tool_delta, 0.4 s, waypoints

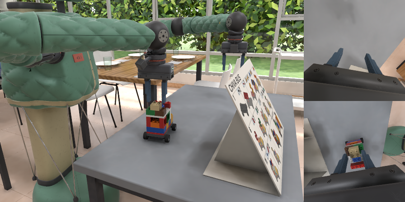R 9 256 771, 0 100 0, -95 0 32, 42. L 377 228 1123, 0 100 0, 94 0 -34, 67. Base. Camera 1154, -1 32 95, 100 2 0

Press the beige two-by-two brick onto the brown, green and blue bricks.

R522549457500500500538 L500500500 B500500500
